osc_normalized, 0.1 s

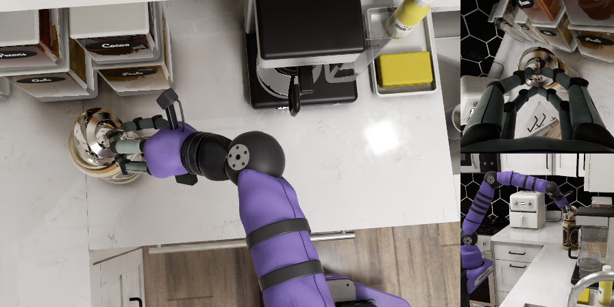R 396 -534 296, 76 -25 -60, -63 -49 -61, 12, tips 18 -13 146, 18 15 146, -18 5 146, -18 -5 146. Camera 243 -405 1062, -2 -13 -99, -100 8 1

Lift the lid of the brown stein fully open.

[-0.023, 0.001, 0.000, 0.007, -0.064, 0.007, 1.00, 0.000, 0.000, 0.000, 0.000, 0.000, 0.000, 0.000, 0.000, 0.000, 0.000, 0.000, 0.000]
